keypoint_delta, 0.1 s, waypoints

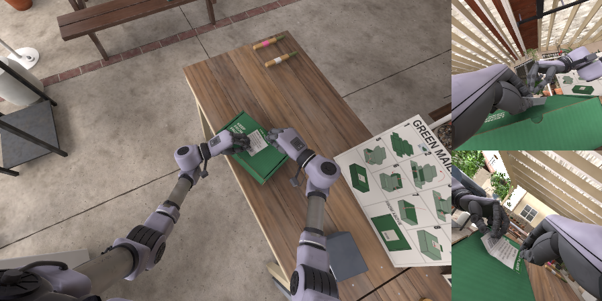R 159 690 315, -42 74 52, -47 -67 58, 0, tips 15 41 124, 21 51 125, 5 49 125, -12 41 60, -27 39 54. L 76 712 290, 87 49 7, -42 80 -43, 0, tips 15 -43 124, 21 -52 125, 5 -59 124, -12 -43 56, -28 -41 51. Base. Camera 811, 0 93 36, 100 0 0

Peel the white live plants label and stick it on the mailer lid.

R500500499t501504499i500496499m500499500r500500500l500500500 L503500483497500528494500530t502493498i499508496m500501500r500500500l500501501 B500501500
